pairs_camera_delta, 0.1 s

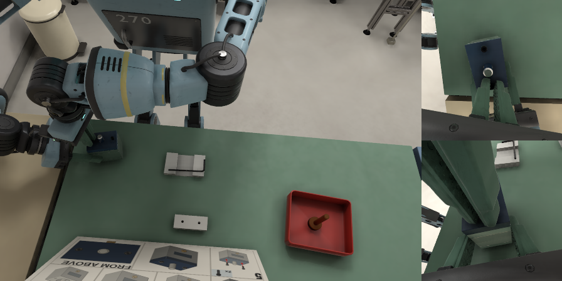R -295 22 771, 78 16 61, 17 88 -45, 48. L -296 -4 721, -4 48 88, -24 85 -47, 8. Base. Camera 740, 5 -46 -89

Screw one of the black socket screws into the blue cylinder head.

R: rotation rx=-0.2 ry=+0.0 rz=+0.0 grip=-10 | L: position x=+0 y=+0 z=+0 rotation rx=-0.1 ry=+0.9 rz=+1.8 grip=-1
